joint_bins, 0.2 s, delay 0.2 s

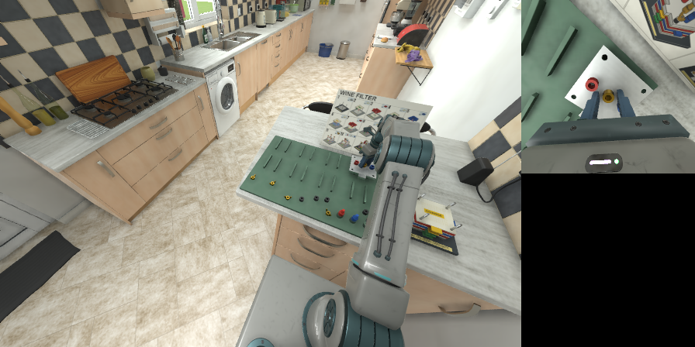R joints -2 58 -10 55 9 66 -51, 739 -34 52, 0 0 -100, 70 -72 1, 32. Torso joints 582. Base. Camera -6 182 670, 59 27 -76, 42 -91 0

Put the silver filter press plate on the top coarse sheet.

128 128 128 128 128 128 128 16 128 128 128 128
